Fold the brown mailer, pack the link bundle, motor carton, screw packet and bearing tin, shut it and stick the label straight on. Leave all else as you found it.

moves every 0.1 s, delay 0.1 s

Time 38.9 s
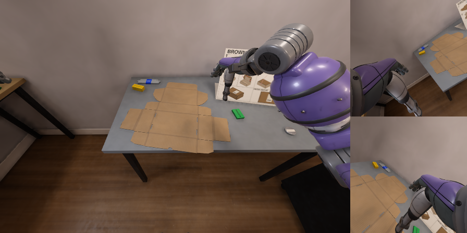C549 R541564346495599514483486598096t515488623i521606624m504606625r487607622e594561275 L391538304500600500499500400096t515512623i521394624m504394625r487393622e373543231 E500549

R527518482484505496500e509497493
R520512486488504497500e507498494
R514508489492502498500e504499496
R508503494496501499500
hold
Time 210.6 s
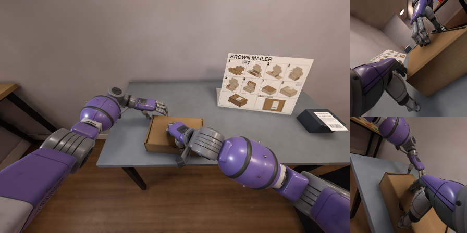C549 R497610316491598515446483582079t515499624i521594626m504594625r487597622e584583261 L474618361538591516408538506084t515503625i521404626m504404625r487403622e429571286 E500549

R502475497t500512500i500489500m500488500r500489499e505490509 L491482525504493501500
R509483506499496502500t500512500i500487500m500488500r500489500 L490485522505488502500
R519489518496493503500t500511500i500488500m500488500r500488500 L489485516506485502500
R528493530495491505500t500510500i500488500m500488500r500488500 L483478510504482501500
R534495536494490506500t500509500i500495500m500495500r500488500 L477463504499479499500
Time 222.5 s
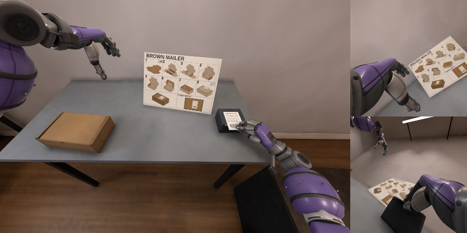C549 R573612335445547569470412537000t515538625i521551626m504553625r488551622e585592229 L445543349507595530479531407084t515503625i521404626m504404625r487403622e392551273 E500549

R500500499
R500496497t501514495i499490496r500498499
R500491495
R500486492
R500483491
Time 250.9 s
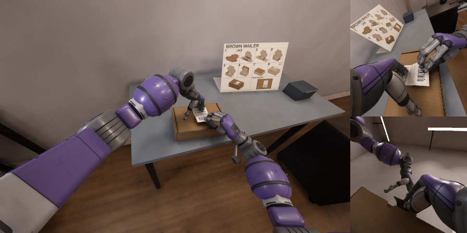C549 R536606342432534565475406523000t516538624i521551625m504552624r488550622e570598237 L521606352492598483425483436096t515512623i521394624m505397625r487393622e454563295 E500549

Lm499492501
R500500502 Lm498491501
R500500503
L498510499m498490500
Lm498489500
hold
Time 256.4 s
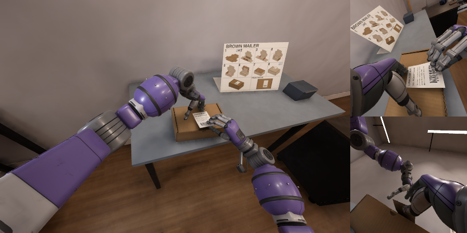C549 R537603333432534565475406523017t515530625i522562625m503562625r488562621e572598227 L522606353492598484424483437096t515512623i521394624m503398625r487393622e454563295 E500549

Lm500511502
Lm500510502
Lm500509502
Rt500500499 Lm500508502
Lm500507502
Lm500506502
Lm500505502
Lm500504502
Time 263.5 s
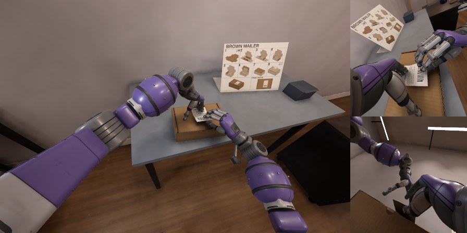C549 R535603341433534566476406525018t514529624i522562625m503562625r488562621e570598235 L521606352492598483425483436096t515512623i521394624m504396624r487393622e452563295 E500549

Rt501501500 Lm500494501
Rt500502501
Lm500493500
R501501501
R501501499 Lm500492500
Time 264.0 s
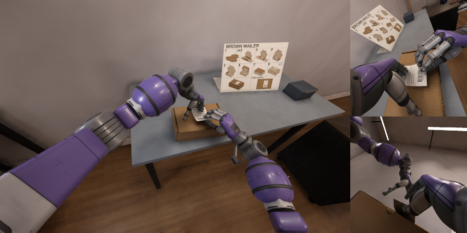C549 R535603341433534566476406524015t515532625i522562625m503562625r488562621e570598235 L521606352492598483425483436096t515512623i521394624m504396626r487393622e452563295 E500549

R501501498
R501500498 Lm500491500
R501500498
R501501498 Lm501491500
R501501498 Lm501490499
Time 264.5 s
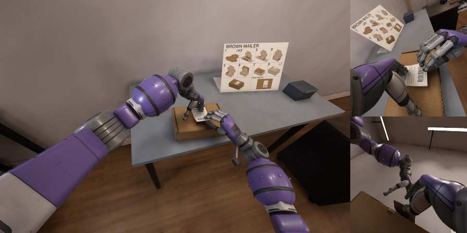C549 R535603340434535566476406525015t515532625i522562625m503562625r488562621e570598233 L521606352492598483425483436096t515512623i521394624m504396626r487393622e452563295 E500549

L499510499
hold
Lm500489499
hold
hold
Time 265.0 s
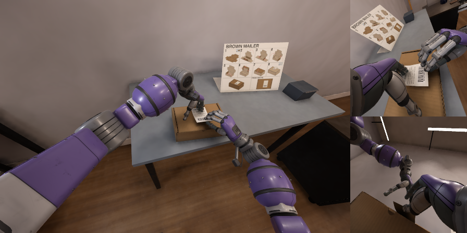C549 R535603339433534566476406524015t515532625i522562625m503562625r488562621e570599232 L520606352492598483425483436096t515512623i521394624m504395626r487393622e452563295 E500549

Lm500488498
R501501503
hold
Lm500487498
hold
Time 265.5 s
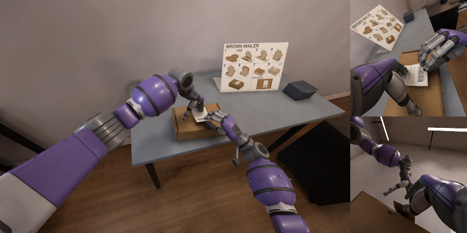C549 R535604340433534566476406524015t515532625i522562625m503562625r488562621e570598233 L520606352492598483425483436096t515512623i521394624m504395625r487393622e452563295 E500549

hold
Lm500487498
hold
Lm500486498
hold
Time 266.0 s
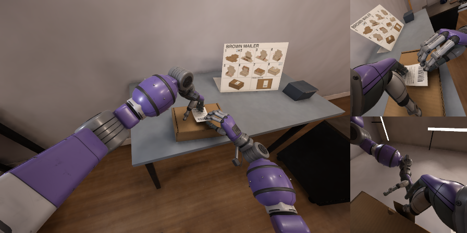C549 R535604340433534566476406524015t515532625i522562625m503562625r488562621e570598233 L520606352492598483425483436096t515512623i521394624m504395625r487393622e452563295 E500549

R501501499
R501501497
R502501496
R502501495 Lm500485498
R502501494
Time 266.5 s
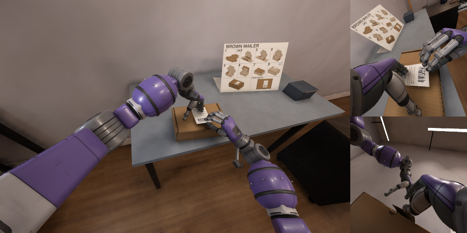C549 R536604338434534566476406524015t515532625i522562625m503562625r488562621e571599231 L520606352492598483425483436096t515512623i521394624m504395625r487393622e452563295 E500549

R502501493
R502501491
R502501491e504499490 Lm500485497
R502501495
hold
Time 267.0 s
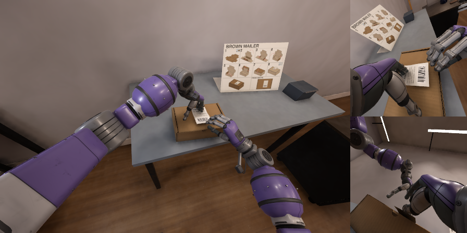C549 R536604333434535566476406524015t515532625i522562625m503562625r488562621e571598226 L520606352492598483425483436096t515512623i521394624m504394625r487393622e452563295 E500549

hold
hold
hold
Lm500489498
hold
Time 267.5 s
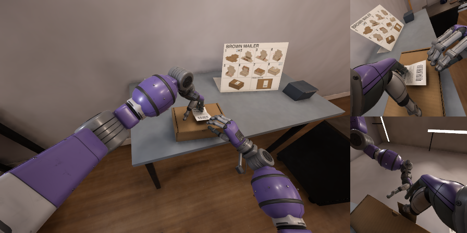C549 R536604333433534566476406524015t515532625i522562625m503562625r488562621e572598226 L520606352492598483425483436096t515512622i521394624m504391625r487393622e452563295 E500549

Lm500490499
R506496501t500496500i499504500m501504500r500504500 L500509499
R519485498t500490500i499509500m501510500r500509500 L499506499m501491499
R531477498498500498500t500486500i500514500m500514500r500512500 L499503500
R538477502496500495500t500483500i500516500m500516500r500513500 L500501500m501493499
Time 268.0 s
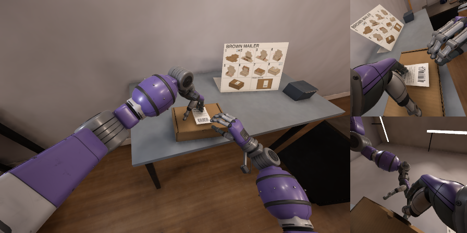C549 R541599332434535566476406525028t515525625i521569625m504569625r488569622e574597225 L520606351491598483425482436096t515512622i521394624m504390625r487393622e452563295 E500549

R540479507494499493500t500483499i500517500m500517500r500515500e542478504 L501497500m500495499
R542482510492499492500t500482500i500517500m500517500r500517500 L500491500m500499500
R542483511491499491500t500482500i500517500m500517500r500520500 L500487499m500505501
R541485511490500490500t500482499i500516499m500517500r500520500 L500487498m499508501
R541485511490500490500t500488498i500511499m500513500r500511500e536465512 L500489497m499507501
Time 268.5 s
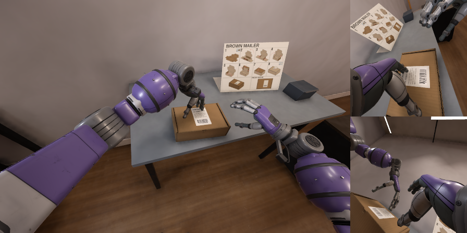C549 R563589335439553559462415536085t515497625i521597626m504596625r488596622e594586227 L520602351490598481425479437096t515512622i521394624m505388625r487393622e452561296 E500549

R541485511491500490500i500506499r500507500e532464514 L501492494m500504500
R534488509493500492500e524471513 L501496490
R518494504496500496500 L501498484
R506498501 L501499483
L501499490
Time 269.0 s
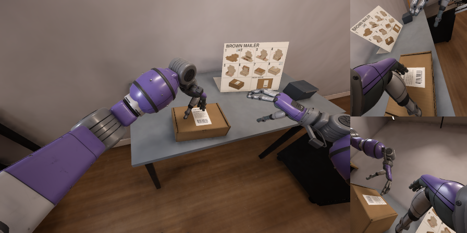C549 R579584339446567552452426546096t515488623i521606624m504606625r488607622e609570233 L520598345490598480425479437096t515512623i521394624m504393625r487393622e450561296 E500549

hold
hold
hold
hold
R499501499
R499501499
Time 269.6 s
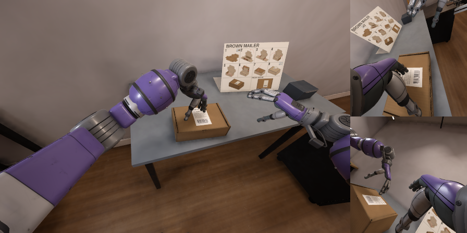C549 R579584339447567552452426546096t515488623i521606624m504606625r488607622e609570233 L521598344490597480425479437096t515512623i521394624m504393625r487393622e449562295 E500549

R499501499
hold
hold
hold
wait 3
L499505509
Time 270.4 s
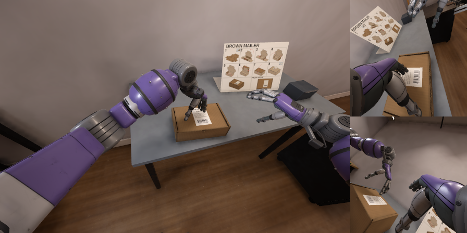C549 R579584338447567552452426546096t515488623i521606624m504606625r488607622e609571232 L521598344490597480425479437096t515512623i521394624m504393625r487393622e449562295 E500549

L497510517
L497512518
L498511513
L499510508
L499510503
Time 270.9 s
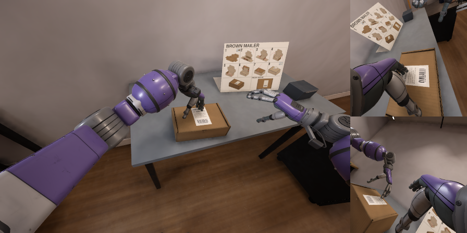C549 R579584338447567552452426546096t515488623i521606624m504606625r488607622e609571232 L519603351489597480425479437096t515512623i521394624m504393625r487393622e452561296 E500549

L500513501
L500515500
L499512499
L498510498
L498505499
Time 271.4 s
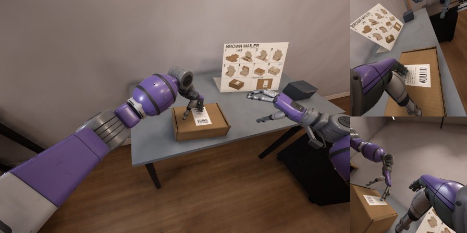C549 R579584339447567552452426546096t515488623i521606624m504606625r488607622e609571233 L520606352491598483425482436096t515512623i521394624m504396624r487393622e453562295 E500549

L498499498m499496501
L499493495
L501488490m499497501
L502489485m500500501
L502496482m500502500
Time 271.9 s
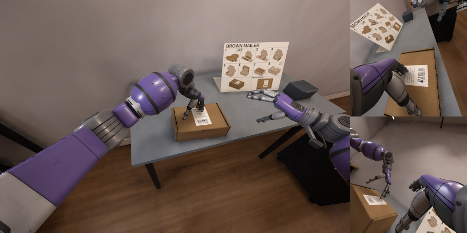C549 R579584338446567552452426546096t515488623i521606624m504606625r488607622e609571232 L520602349490598481425480437096t515512623i521394624m503392626r487393622e452562295 E500549

L502505484
L502511488
L501516493
L501516498
L500512499m501499500
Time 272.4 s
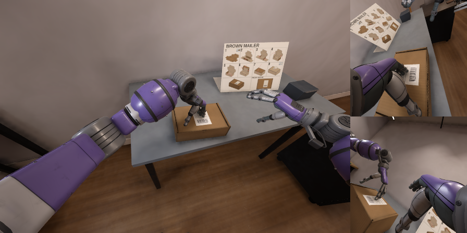C549 R579584339447567552452425546096t515488623i521606624m504606625r488607622e609571232 L521606343490598481425480437096t515512623i521394624m503395625r487393622e449566293 E500549

hold
L498505499m501496501
L498499498
L500493494m501496501e499493504
L502488490m501497501
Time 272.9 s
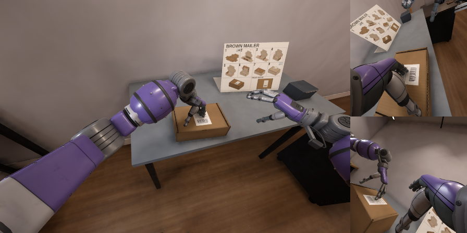C549 R579584338447567552452426546096t515488623i521606624m504606625r488607622e609571232 L521606342491598482425481436096t515512623i521394624m504393625r487393622e449567292 E500549

L502489485m501500500
L502497481m500502500
L502505483
L502510488
L501515493
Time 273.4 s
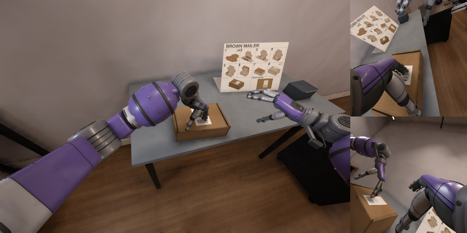C549 R579584339447567552452426546096t515488623i521606624m504606625r488607622e609571233 L522604334490598480425479437096t515512623i521394624m504393625r487393622e446568292 E500549

L501516497
L500512499
hold
Lm500497501
hold
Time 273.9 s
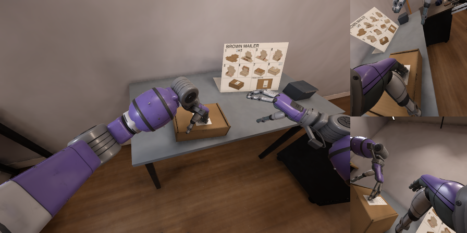C549 R579584339447567552452426546096t515488623i521606624m504606625r488607622e609571233 L523607334492598483425482436096t515512623i521394624m504396624r487393622e446570290 E500549

Lm500496501
Lm500495501
hold
L498500499m500494501
L498486499
L496475500m501495501
L492469500499499500500m500501500
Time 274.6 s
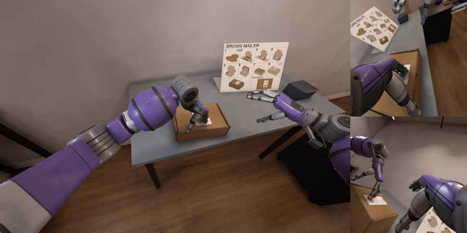C549 R579584338447567552452426546096t515488623i521606624m504606625r488607622e609571232 L522605333490598481425481436096t515512623i521394624m504391626r487393622e445569290 E500549

L480473500501498500500m500503500
L467479500503497500500
L457482500504496499500m500502500
L452484499504495499500
L449484499505494499500
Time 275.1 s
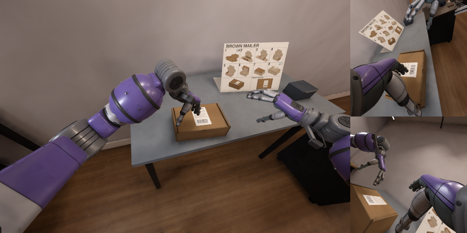C549 R579584339446567552452425546096t515488623i521606624m504606625r488607622e608571232 L509591333492598485428484432096t515512622i521394624m504393626r487393622e434567291 E500549

L449484500505495499500
L449484500505495499500
L450485500504495499500
L465489499503496500500
L485495500
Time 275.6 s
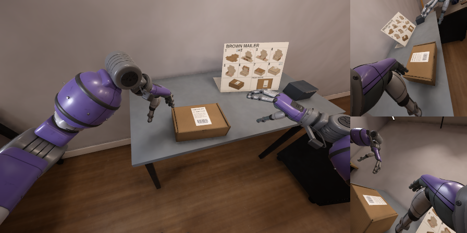C549 R579584339446567552452425546096t515488623i521606624m504606625r488607622e609571232 L482583333496600494435493424096t515512623i521394624m504394626r487393622e412565282 E500549

hold
hold
hold
hold
hold
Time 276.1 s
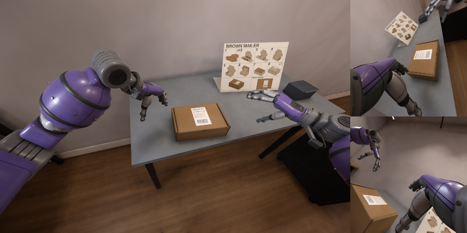C549 R579584339446567552452426546096t515488623i521606624m504606625r488607622e608571232 L478581333495600495436493423096t515512623i521394624m504394626r487393622e409564280 E500549

hold
hold
hold
hold
hold
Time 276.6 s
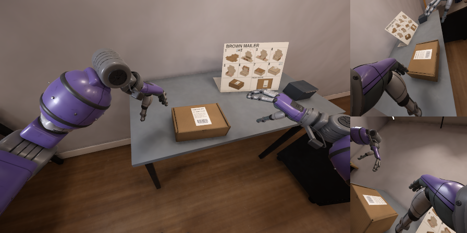C549 R579584339447567552452426546096t515488623i521606624m504606625r488607622e609571232 L478581333495600495436493423096t515512623i521394624m504394626r487393622e409564281 E500549

hold
hold
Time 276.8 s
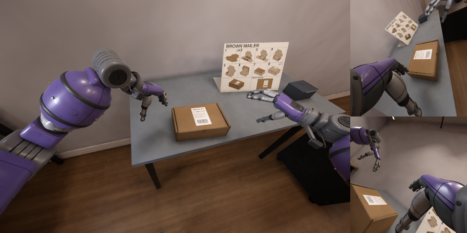C549 R579584339447567552452426546096t515488623i521606624m504606625r488607622e609571232 L478581333495600495436493423096t515512623i521394624m504394626r487393622e409564281 E500549

hold
hold
hold
hold
hold
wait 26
done
